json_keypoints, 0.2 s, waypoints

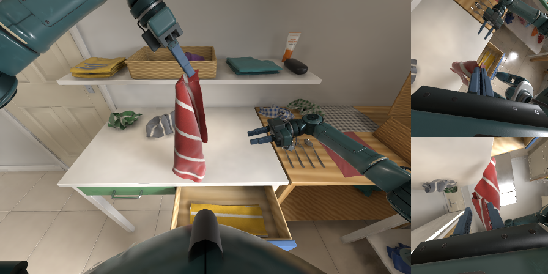R 524 -181 1017, -1 95 -31, -100 -1 0, 35. L 497 42 1274, 1 -50 -86, -92 -34 19, 2. Base. Head 0 43. Camera 112 0 1404, 73 0 -68, 0 -100 0
{"right": {"points": [524.6, -294.8, 1054.1, 551.4, -180.5, 1017.0, 496.5, -180.9, 1017.0]}, "left": {"points": [496.0, 102.4, 1378.1, 487.2, 38.2, 1276.4, 507.7, 45.8, 1272.3]}, "base": [0.0, 0.0, 0.000], "head": [0.000, 0.750]}

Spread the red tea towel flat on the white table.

{"right": {"points": [523.5, -293.3, 1054.1, 550.8, -179.2, 1017.0, 495.9, -179.2, 1017.0]}, "left": {"points": [496.0, 102.4, 1378.1, 488.3, 38.6, 1276.3, 506.7, 45.4, 1272.5]}, "base": [0.2, 0.0, 0.000], "head": [0.002, 0.748]}
